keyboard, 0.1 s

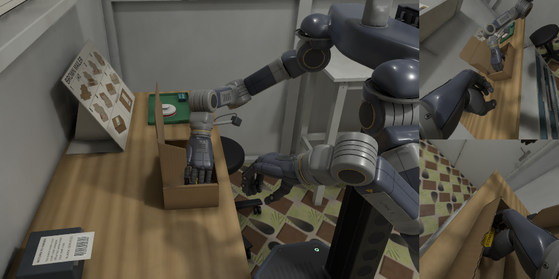R -24 659 815, -15 99 -1, 9 0 -100, 54, tips 16 14 124, 21 83 126, 4 83 125, -13 77 121, -27 79 109. L 116 505 591, -29 95 9, 61 26 -75, 17, tips 15 -31 124, 21 -63 125, 4 -64 125, -13 -64 122, -28 -66 109. Base. Camera 678, 0 53 85, 100 0 0

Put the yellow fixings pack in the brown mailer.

R> x15 thumb 0 -6 2 index 0 3 0 middle 0 2 0
